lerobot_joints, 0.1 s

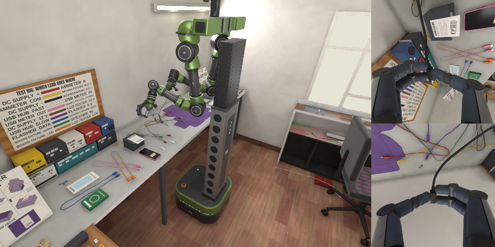R joints -45 0 119 -48 -113 -57, 461 -3 1095, 54 16 -82, -7 99 15, 6, tips 0 -12 127, 12 11 130, -12 11 131. L joints 17 -18 134 -39 -112 -39, 356 410 1079, 47 41 -78, -87 38 -33, 5, tips 0 6 127, 12 -17 129, -12 -15 131. Torso joints 787. Base. Camera -614 1276 1757, 48 -72 -50, -83 -56 2
{"right_j1.pos": -44.7, "right_j2.pos": 0.4, "right_j3.pos": 119.1, "right_j4.pos": -48.0, "right_j5.pos": -112.6, "right_j6.pos": -56.7, "right_grip.pos": 5, "right_thumb_x.pos": 0.0, "right_thumb_y.pos": -11.9, "right_thumb_z.pos": 127.2, "right_index_x.pos": 11.5, "right_index_y.pos": 11.5, "right_index_z.pos": 130.1, "right_middle_x.pos": -11.5, "right_middle_y.pos": 10.7, "right_middle_z.pos": 131.2, "left_j1.pos": 16.9, "left_j2.pos": -18.5, "left_j3.pos": 134.4, "left_j4.pos": -39.4, "left_j5.pos": -112.0, "left_j6.pos": -39.3, "left_grip.pos": 4, "left_thumb_x.pos": 0.0, "left_thumb_y.pos": 5.6, "left_thumb_z.pos": 127.3, "left_index_x.pos": 11.5, "left_index_y.pos": -17.1, "left_index_z.pos": 128.8, "left_middle_x.pos": -11.5, "left_middle_y.pos": -15.2, "left_middle_z.pos": 130.6, "t1.pos": 786.8, "forward.pos": 0.0, "left.pos": 0.0, "turn_left.pos": 0.0}

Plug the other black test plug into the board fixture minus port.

{"right_j1.pos": -42.7, "right_j2.pos": 2.0, "right_j3.pos": 122.2, "right_j4.pos": -50.5, "right_j5.pos": -112.1, "right_j6.pos": -70.7, "right_grip.pos": 0, "right_thumb_x.pos": 0.0, "right_thumb_y.pos": -8.4, "right_thumb_z.pos": 125.3, "right_index_x.pos": 11.5, "right_index_y.pos": 6.6, "right_index_z.pos": 127.3, "right_middle_x.pos": -11.5, "right_middle_y.pos": 6.7, "right_middle_z.pos": 129.1, "left_j1.pos": 17.0, "left_j2.pos": -14.2, "left_j3.pos": 131.9, "left_j4.pos": -45.3, "left_j5.pos": -112.1, "left_j6.pos": -51.8, "left_grip.pos": 0, "left_thumb_x.pos": 0.0, "left_thumb_y.pos": 0.6, "left_thumb_z.pos": 124.2, "left_index_x.pos": 11.5, "left_index_y.pos": -15.1, "left_index_z.pos": 128.6, "left_middle_x.pos": -11.5, "left_middle_y.pos": -9.0, "left_middle_z.pos": 127.7, "t1.pos": 786.8, "forward.pos": 0.0, "left.pos": -0.1, "turn_left.pos": 0.0}
